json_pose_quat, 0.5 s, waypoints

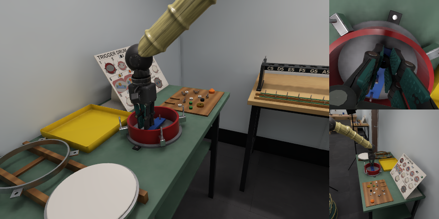R 844 -48 61, 0 1 -100, 100 -5 0, 13. Base. Camera 491 482 417, 41 -80 -44, -90 -43 -6
{"arm": {"position": [0.844, -0.048, 0.061], "rotation": [0.001, -0.725, -0.688, -0.004], "gripper": 0.013}, "base": [0.000, 0.000, 0.000]}

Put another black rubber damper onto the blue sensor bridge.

{"arm": {"position": [0.845, -0.048, 0.054], "rotation": [0.000, -0.725, -0.688, -0.004], "gripper": 0.000}}
